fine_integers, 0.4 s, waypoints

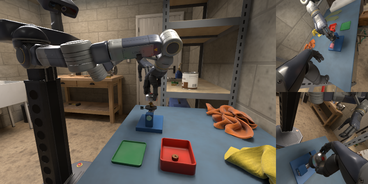R 585 -139 140, 0 1 -100, -51 86 0, 50, tips 15 14 124, 24 79 125, 6 80 125, -10 43 56, -22 41 51. L 521 79 182, 0 1 -100, -71 70 0, 55, tips 15 -12 124, 24 -82 125, 6 -82 126, -10 -40 66, -21 -39 59. Base. Camera 638 -707 279, -19 96 -21, 98 19 -1
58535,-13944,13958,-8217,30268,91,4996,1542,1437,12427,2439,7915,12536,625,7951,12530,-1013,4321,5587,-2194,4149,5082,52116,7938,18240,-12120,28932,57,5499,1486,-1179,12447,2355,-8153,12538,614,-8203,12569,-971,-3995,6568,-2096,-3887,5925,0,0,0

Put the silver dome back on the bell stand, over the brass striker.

58466,-14126,12605,-8203,30358,-68,3531,1725,4481,11709,2192,6506,12337,607,6217,12098,-1044,4262,5610,-2119,4065,5152,52105,7926,18249,-12119,28929,58,5501,1492,-1184,12448,2353,-8171,12539,611,-8209,12565,-978,-3995,6565,-2068,-3879,5922,-11,8,-1
